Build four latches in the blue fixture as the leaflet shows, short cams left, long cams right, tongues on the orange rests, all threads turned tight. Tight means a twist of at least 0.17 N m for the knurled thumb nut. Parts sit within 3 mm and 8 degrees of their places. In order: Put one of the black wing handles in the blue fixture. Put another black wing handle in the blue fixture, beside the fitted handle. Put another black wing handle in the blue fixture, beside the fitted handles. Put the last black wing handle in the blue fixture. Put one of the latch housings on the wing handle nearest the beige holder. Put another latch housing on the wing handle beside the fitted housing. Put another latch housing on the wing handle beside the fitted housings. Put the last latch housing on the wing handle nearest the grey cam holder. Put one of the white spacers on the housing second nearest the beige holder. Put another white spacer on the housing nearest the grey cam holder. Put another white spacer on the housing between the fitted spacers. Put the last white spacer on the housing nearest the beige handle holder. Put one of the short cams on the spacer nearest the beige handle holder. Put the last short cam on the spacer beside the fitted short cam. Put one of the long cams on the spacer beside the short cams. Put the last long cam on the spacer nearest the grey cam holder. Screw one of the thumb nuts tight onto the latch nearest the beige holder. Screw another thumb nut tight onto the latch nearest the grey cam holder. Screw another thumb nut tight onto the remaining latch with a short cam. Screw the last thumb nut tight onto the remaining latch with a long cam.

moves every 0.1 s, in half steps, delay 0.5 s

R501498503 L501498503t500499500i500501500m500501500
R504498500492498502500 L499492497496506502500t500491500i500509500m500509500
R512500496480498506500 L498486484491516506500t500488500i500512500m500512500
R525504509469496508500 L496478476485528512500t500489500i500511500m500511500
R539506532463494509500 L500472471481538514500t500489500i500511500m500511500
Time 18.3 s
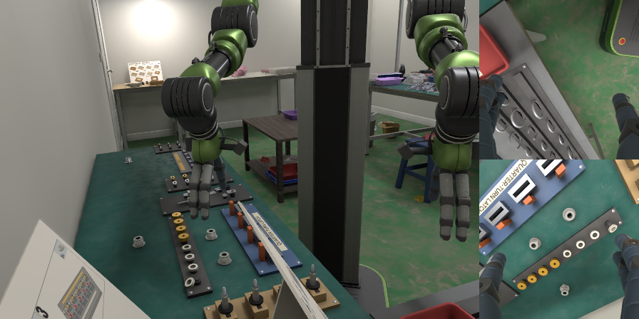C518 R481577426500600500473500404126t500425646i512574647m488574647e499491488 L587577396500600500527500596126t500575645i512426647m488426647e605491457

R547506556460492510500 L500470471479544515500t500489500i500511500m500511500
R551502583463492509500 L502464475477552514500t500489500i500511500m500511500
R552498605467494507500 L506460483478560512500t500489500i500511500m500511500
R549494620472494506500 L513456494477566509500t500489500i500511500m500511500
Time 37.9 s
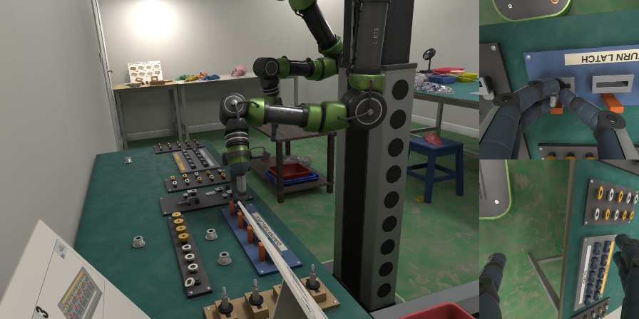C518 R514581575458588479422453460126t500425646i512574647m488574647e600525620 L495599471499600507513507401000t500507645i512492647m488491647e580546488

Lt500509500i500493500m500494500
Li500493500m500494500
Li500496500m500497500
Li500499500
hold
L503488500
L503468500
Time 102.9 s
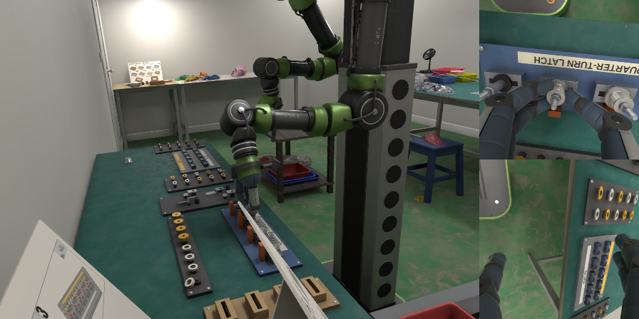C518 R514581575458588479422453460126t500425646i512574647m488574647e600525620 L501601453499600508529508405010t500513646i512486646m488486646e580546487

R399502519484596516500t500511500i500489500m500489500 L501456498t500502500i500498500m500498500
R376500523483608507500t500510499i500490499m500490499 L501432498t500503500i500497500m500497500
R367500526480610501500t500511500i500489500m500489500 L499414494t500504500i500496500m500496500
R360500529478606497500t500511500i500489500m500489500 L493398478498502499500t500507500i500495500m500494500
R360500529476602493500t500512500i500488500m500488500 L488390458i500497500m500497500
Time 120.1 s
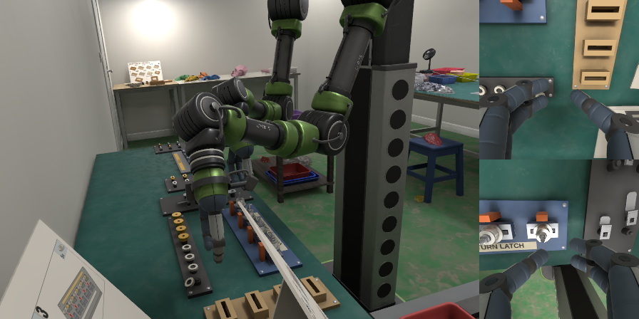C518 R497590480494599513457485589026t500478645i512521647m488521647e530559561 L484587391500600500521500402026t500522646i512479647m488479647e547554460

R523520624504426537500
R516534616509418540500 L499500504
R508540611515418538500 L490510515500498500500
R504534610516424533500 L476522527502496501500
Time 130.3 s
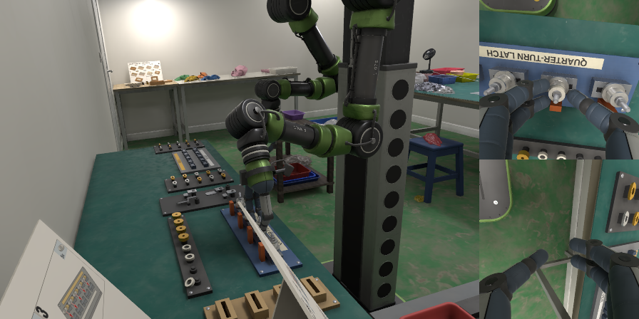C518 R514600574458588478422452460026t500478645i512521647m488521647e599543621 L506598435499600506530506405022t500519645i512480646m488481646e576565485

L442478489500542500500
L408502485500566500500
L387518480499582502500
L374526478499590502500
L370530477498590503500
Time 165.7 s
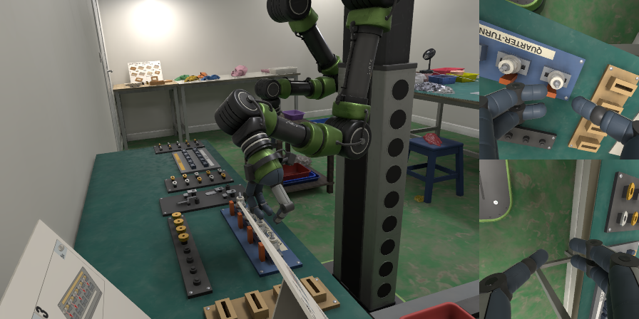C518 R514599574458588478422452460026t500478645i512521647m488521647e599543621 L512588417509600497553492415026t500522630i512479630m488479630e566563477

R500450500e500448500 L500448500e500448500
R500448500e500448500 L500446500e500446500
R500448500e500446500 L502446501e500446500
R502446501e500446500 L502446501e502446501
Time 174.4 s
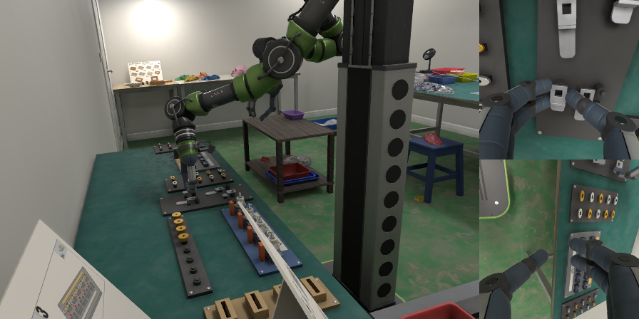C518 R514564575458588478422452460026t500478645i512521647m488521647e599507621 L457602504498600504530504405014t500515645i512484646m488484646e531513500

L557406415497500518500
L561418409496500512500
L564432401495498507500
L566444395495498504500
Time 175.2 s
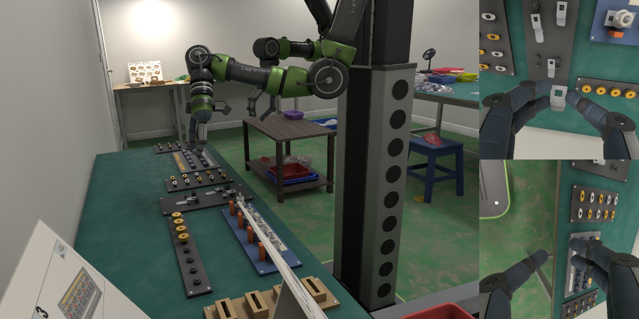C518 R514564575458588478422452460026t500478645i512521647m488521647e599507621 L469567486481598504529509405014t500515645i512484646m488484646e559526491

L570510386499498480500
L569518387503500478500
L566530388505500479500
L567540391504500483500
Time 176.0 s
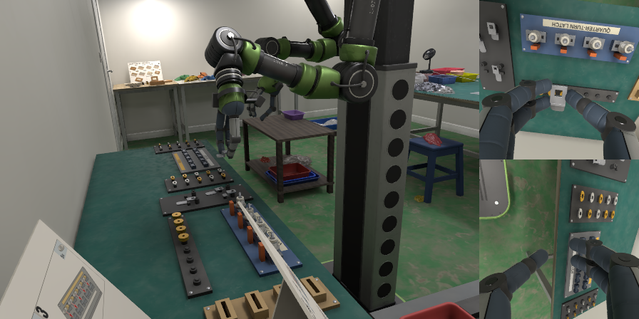C518 R514564575458588478422452460026t500478645i512521647m488521647e599507621 L492560449491600501531504405014t500515645i512484646m488484646e572528485

L540602440
L528602456
L517586475
L508564489
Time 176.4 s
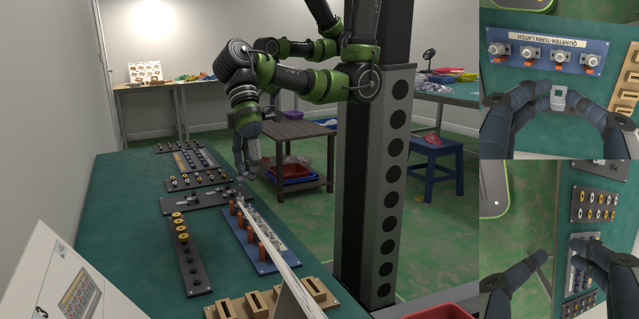C518 R514564574458588478422452460026t500478645i512521647m488521647e599507621 L503568430498600504532505405014t500515645i512484646m488484646e573529483

L502536497
hold
L500504500500500500500t500492497
hold
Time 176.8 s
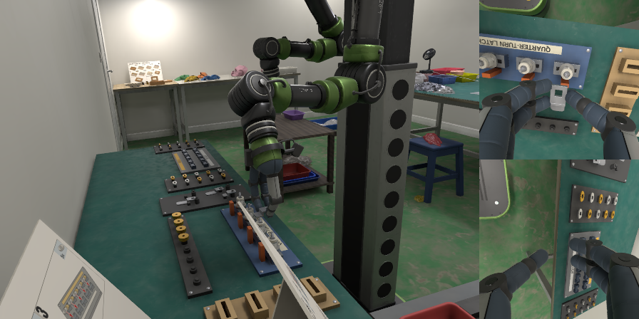C518 R514564574458588478422452460026t500478645i512521647m488521647e599507621 L510584419499600505532505405014t500515645i512484646m488484646e576529483

hold
hold
hold
L500498503
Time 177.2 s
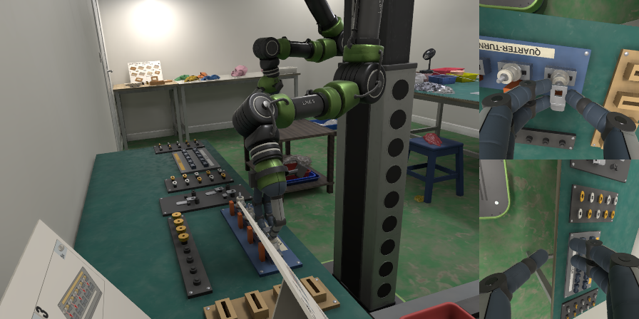C518 R514564574458588478422452460026t500478645i512521647m488521647e599507621 L511593417498600504532504405014t500515645i512484646m488484646e575529482

hold
L500500503
L500500503
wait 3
L500500500502500501500
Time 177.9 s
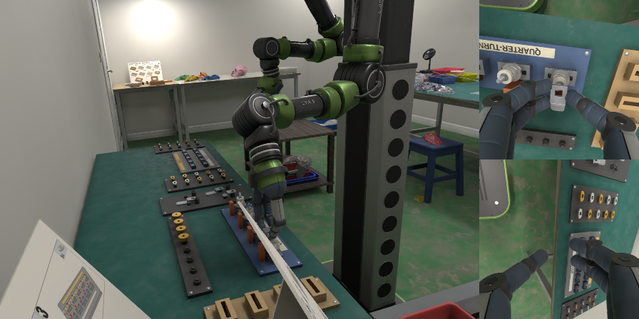C518 R514564574458588478422452460026t500478645i512521647m488521647e599507621 L511593417499600504532504405014t500515645i512484646m488484646e575529482

L501502498503502502500
L502504497505502503500
L504508498
L503510500
L502510501
L500510500
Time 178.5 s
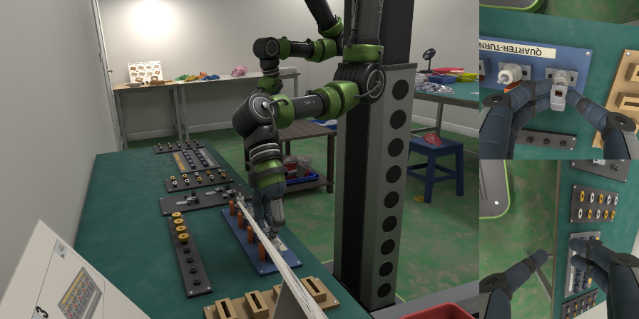C518 R514564574458588478422452460026t500478645i512521647m488521647e599507621 L511593417498600505532505405014t500515645i512484646m488484646e575529482

L500510500
L500510500
L502510501
L502508501
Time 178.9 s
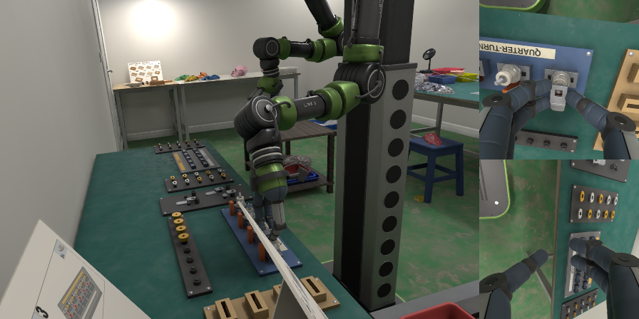C518 R514564574458588478422452460026t500478645i512521647m488521647e599507621 L511594417497600507531507405014t500515645i512484646m488484646e575529482

hold
hold
Lt500493498i500509497m500509496
hold
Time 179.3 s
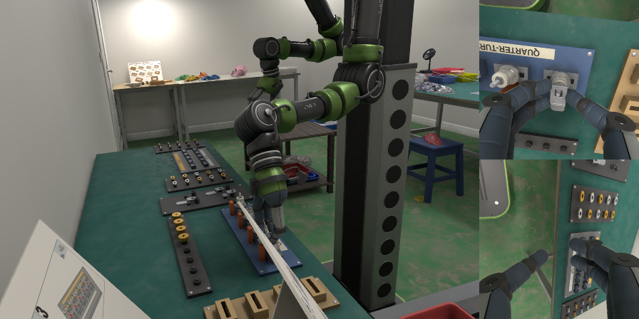C518 R514564574458588478422452460026t500478645i512521647m488521647e599507621 L511596417497600507531507405014t500515645i512484646m488484646e575529482

hold
L502502501
L502504501
hold
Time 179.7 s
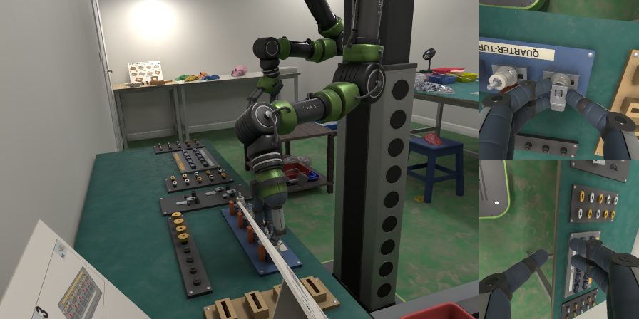C518 R514564574458588478422452460026t500478645i512521647m488521647e599507621 L511597417497600507531507405014t500515645i512484646m488484646e575529482

L500502500
hold
hold
hold
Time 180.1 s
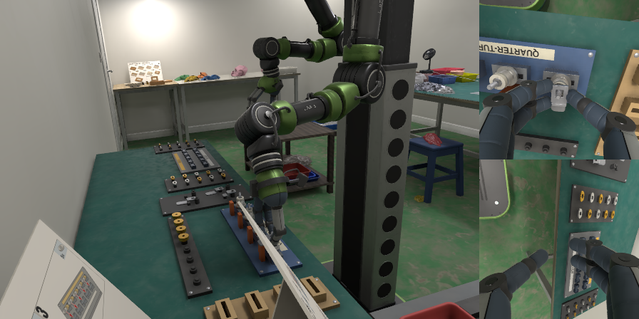C518 R514564574458588478422452460026t500478645i512521647m488521647e599507621 L511597417497600507531507405014t500516646i512485646m488485645e575529482

Lt500495499i500504499m500504499
Lt500501500i500501500m500501500
Lt500502500i500498500m500499500
Lt500503500i500497500m500497500
Lt500503500i500496500m500496500
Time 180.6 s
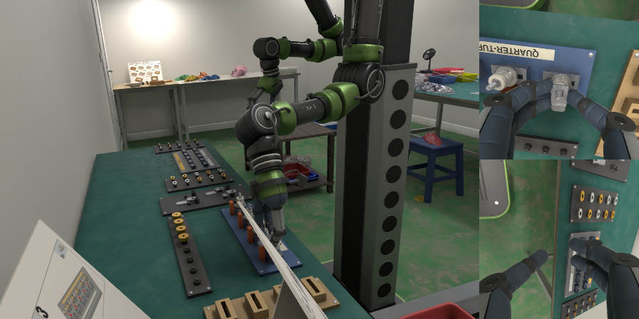C518 R514564575458588478422452460026t500478645i512521647m488521647e599507621 L511598417497600507531507405014t500516646i512485646m488485645e575529482

Lt500504500i500496500m500496500
L502500501t500504500
hold
Lm500498500
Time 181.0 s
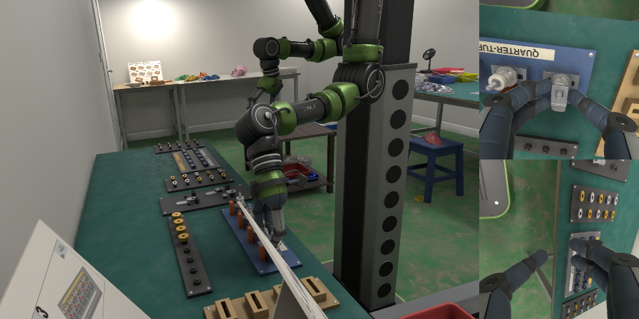C518 R514564575458588478422452460026t500478645i512521647m488521647e599507621 L511598417497600507531507405018t500518646i512483646m488484646e575529482

Lm500499501
L502488501
L502466501i500499501
L496442512
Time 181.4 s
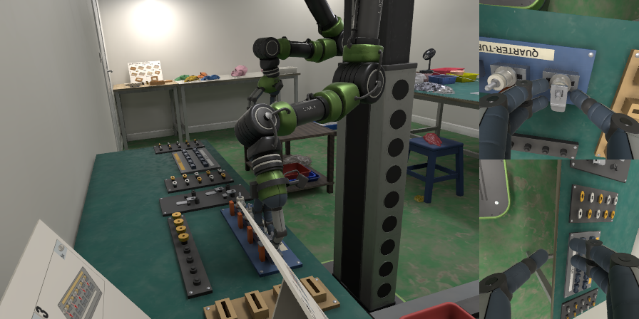C518 R514564574458588478422452460026t500478645i512521647m488521647e599507621 L511598417497600507531507405026t500523646i512479646m488480646e575529482

L490424535
L482428568
L473444601
L468466622501502498500m500499500
L463484633
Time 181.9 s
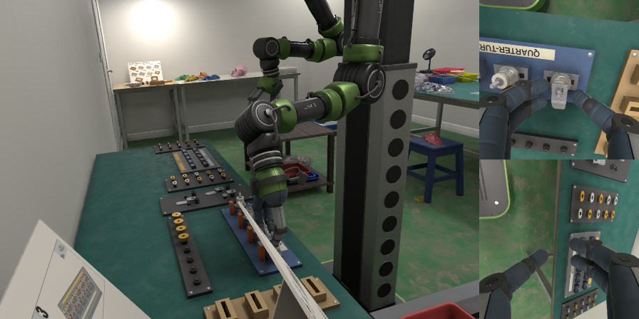C518 R514564574458588478422452460026t500478645i512521647m488521647e599507621 L511595417497600506531507405028t500523646i512478647m488478647e575529482

L463494637500502500500
L463500637
L463500637500500500500
L463500637
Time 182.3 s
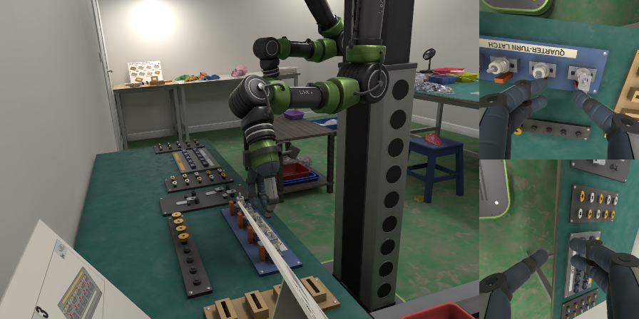C518 R514564574458588478422452460026t500478645i512521647m488521647e599507621 L507583432497600506531507405028t500523646i512478647m488479647e579529486

L461502639501500498500
L461506639
L463518637501502498500
L463532633500502500500
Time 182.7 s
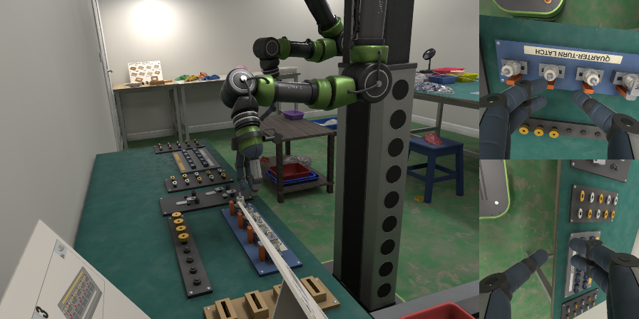C518 R514564575458588478422452460026t500478645i512521647m488521647e599507621 L501583452497600505530506405029t500523646i512478647m488478647e581529487

L466550622
L470568606
L478574580
L487566550
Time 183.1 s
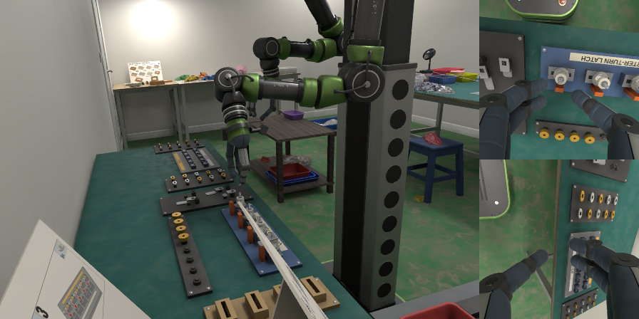C518 R514564575458588478422452460026t500478645i512521647m488521647e599507621 L495583475498600504530505405029t500523646i512478647m488478647e577529488

L493546524
L499524509
hold
L503502500500500500500
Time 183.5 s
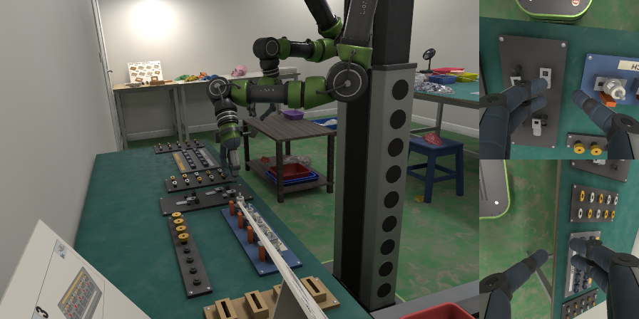C518 R514564575458588478422452460026t500478645i512521647m488521647e599507621 L489592495498600504529504404029t500523646i512478647m488478647e569528491

hold
hold
L501510498
L501522498
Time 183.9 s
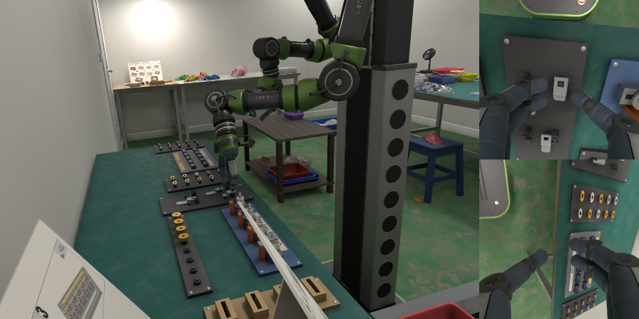C518 R514564575458588478422452460026t500478645i512521647m488521647e599507621 L487600500498600504529505405029t500523646i512478647m488478647e565527492

L503530500
L503530500
L503520500
hold
hold
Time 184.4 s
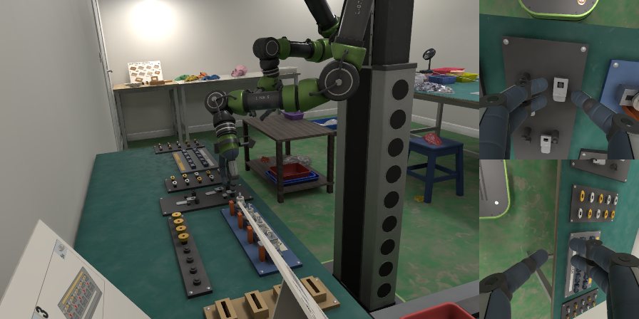C518 R514564575458588478422452460026t500478645i512521647m488521647e599507621 L488600500498600504529504405029t500523646i512478647m488478647e565527492

hold
Lt500495500i500505500m500505500
Lt500494500i500506500m500506500
Lt500494500i500506500
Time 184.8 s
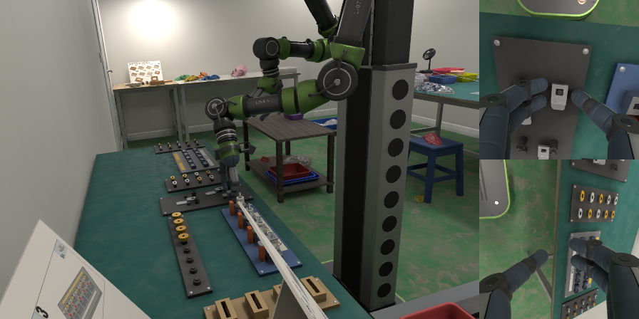C518 R514564575458588478422452460026t500478645i512521647m488521647e599507621 L488605500499600504530504405029t500523646i512478647m488478647e564527493

Lt500494500i500506500m500506500
Lt500494500i500506500m500506500
Lt500498499i500502499m500502499
Lt500494497i500505497m500504498
Lt500490495i500508496m500507496
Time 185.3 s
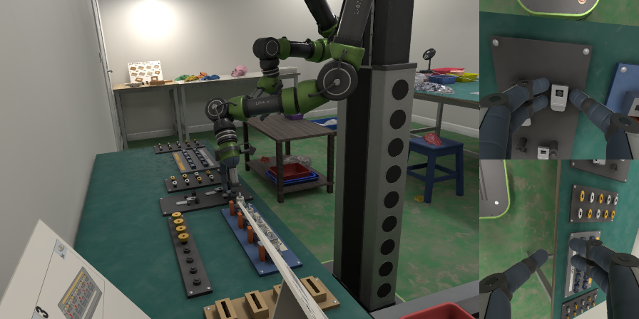C518 R514564575458588478422452460026t500478645i512521647m488521647e599507621 L488605500498600504529504405022t500520646i512481647m488481647e564527493

Lt500488495i500510497m500509497
Li500509497
hold
Lm500509497
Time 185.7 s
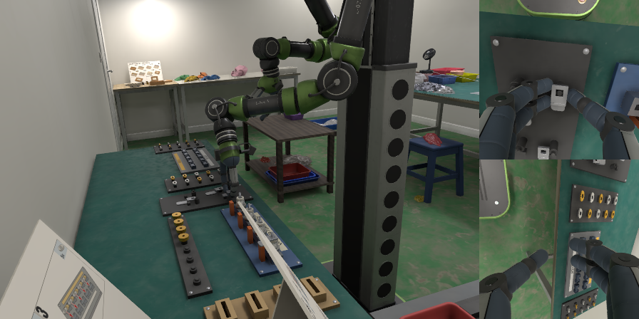C518 R514564575458588478422452460026t500478645i512521647m488521647e599507621 L488605500498600504529504405016t500517646i512484648m488484647e564527493

L501496498
L502476497
L504454488
L511432464
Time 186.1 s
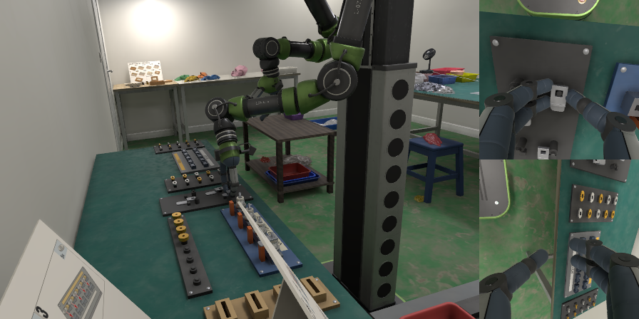C518 R514564575458588478422452460026t500478645i512521647m488521647e599507621 L488605500499600504529504405014t500516645i512484647m488484647e564527493

L520424433500498500500
L528434405
L534450385
L537472374
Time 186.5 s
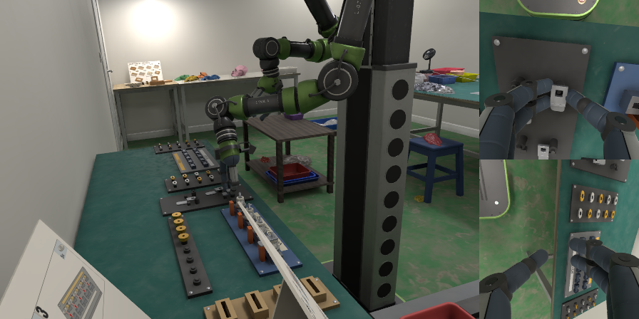C518 R514564575458588478422452460026t500478645i512521647m488521647e599507621 L488603500498600504529504405014t500516645i512484647m488484647e564527493

L537486370498498499500
L536494369
L537498370
L536500369
